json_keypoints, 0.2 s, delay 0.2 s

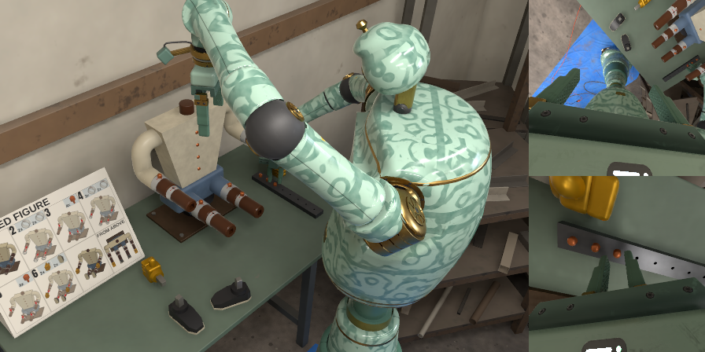R 341 -505 46, 0 0 -100, -100 7 0, 25. L 403 83 656, 0 0 -100, 0 -100 0, 110. Base. Camera 145 1044 1268, 12 -78 -61, -99 -17 2
{"right": {"points": [340.2, -504.9, 165.7, 362.9, -506.3, 45.8, 318.3, -503.2, 45.6]}, "left": {"points": [403.0, 83.2, 775.9, 402.9, 18.2, 655.9, 402.9, 148.2, 655.9]}, "base": [0.0, 0.0, 0.000]}

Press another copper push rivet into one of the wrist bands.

{"right": {"points": [340.3, -504.2, 151.2, 363.1, -505.8, 31.3, 318.5, -502.7, 31.1]}, "left": {"points": [403.1, 83.4, 775.8, 403.1, 18.4, 655.9, 403.0, 148.4, 655.8]}, "base": [-0.1, -0.1, 0.000]}
